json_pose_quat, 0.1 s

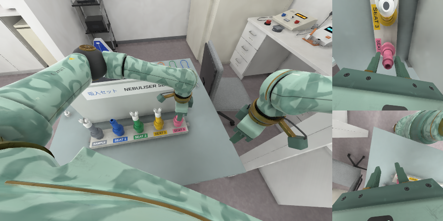R 353 -142 230, 1 0 -100, -87 50 0, 40. L 436 77 123, 0 0 -100, 96 27 0, 40. Base. Head 20 55. Camera 111 25 616, 54 20 -82, 34 -94 0
{"right": {"position": [0.353, -0.142, 0.230], "rotation": [0.003, -0.501, 0.865, 0.000], "gripper": 0.040}, "left": {"position": [0.436, 0.077, 0.123], "rotation": [0.000, 0.603, 0.798, 0.000], "gripper": 0.040}, "base": [0.000, 0.000, 0.000], "head": [0.350, 0.960]}

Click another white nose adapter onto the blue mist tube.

{"left": {"position": [0.436, 0.079, 0.155], "rotation": [0.001, 0.603, 0.798, 0.001]}}
